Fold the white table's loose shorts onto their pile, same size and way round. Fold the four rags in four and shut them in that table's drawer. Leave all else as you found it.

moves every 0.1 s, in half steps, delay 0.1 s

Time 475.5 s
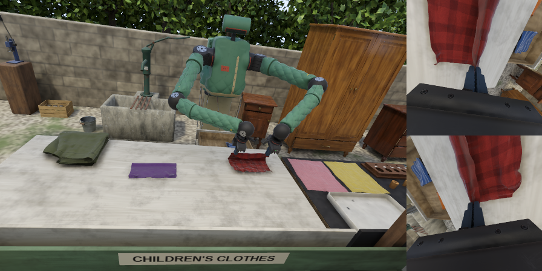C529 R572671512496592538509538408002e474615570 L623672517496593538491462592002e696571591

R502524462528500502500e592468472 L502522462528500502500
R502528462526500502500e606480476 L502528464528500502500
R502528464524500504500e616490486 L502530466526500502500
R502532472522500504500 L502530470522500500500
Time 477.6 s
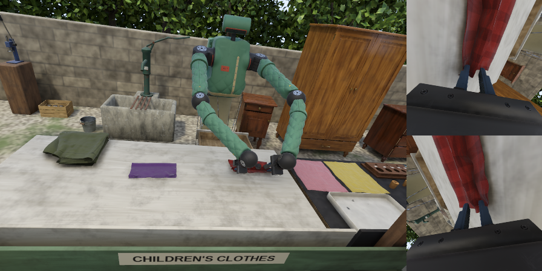C529 R574684498493574566507567426022e509611565 L625684503493574567493433574022e664590579

hold
R500480490500500498503 L500480490
R500466478500500500505 L502464476500502500504
R502458478496504500500 L500458474496504502500
R498464488492510502500 L500464480492508506506
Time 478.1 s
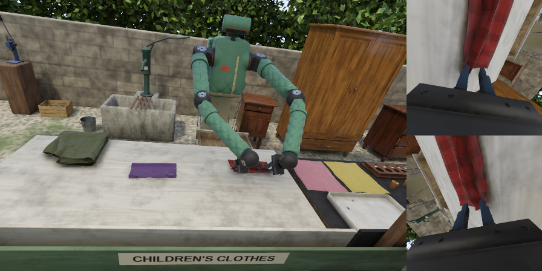C529 R574681494493574567507567426027e514608565 L625681500493574567493433574022e662590578

R496468498486518502500 L500468486488514510500e466496486
R498474506482524504504 L496474492486520512500
R498476512480526504500 L494474494484522514500
R502478516480526504500e454498500 L492480496484522514504
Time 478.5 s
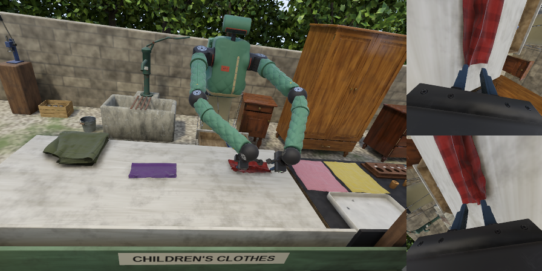C529 R574674493500581558494558419031e498607564 L625674496495580560508440580028e666583578

R500480520480526504500e450500502 L494482494484520514500
R500478520480526502503 L492482494484520514500
R500482522482526502500 L490484496484522514500
R500482524482526504500 L488484498484522516503
